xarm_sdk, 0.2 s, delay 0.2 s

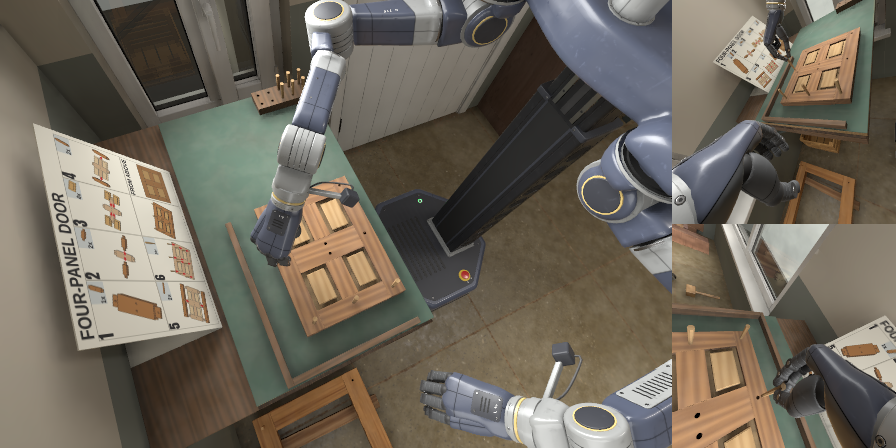R 603 29 124, 0 0 -100, 74 67 0, 0, tips 15 38 124, 24 54 125, 6 49 125, -10 41 61, -21 41 55. L 434 385 143, 0 0 -100, -71 70 0, 45, tips 14 -17 125, 21 -78 126, 4 -77 126, -13 -78 122, -28 -80 109. Base. Camera 657 256 825, -23 -32 -92, -90 42 8
right.set_servo_cartesian([603.3, 29.1, 124.5, -180.0, 0.2, 132.3])
right.set_gripper_position(0)
right.move_thumb(15.2, 38.0, 124.1)
right.move_index(24.4, 54.3, 125.4)
right.move_middle(6.0, 49.4, 125.2)
right.move_ring(-10.4, 41.0, 60.6)
right.move_little(-21.3, 40.5, 54.7)
left.set_servo_cartesian([434.1, 384.6, 142.6, -180.0, 0.1, -134.5])
left.set_gripper_position(402)
left.move_thumb(14.3, -16.8, 124.8)
left.move_index(21.1, -77.6, 125.8)
left.move_middle(3.6, -77.0, 125.8)
left.move_ring(-12.8, -78.3, 122.0)
left.move_little(-27.7, -79.6, 109.2)
base.move(0.0, 0.0, 0.0)

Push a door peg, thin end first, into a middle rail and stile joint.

right.set_servo_cartesian([604.0, 28.8, 124.7, -180.0, 0.1, 132.3])
right.move_thumb(16.6, 42.2, 123.0)
right.move_index(23.4, 52.3, 124.4)
right.move_middle(6.0, 49.6, 125.0)
right.move_ring(-10.1, 40.8, 60.8)
right.move_little(-20.3, 39.5, 54.7)
left.set_gripper_position(397)
left.move_thumb(14.4, -16.9, 124.8)
left.move_index(21.1, -77.5, 125.6)
left.move_ring(-12.8, -79.0, 121.9)
left.move_little(-27.7, -79.3, 109.1)
base.move(0.1, 0.0, 0.0)
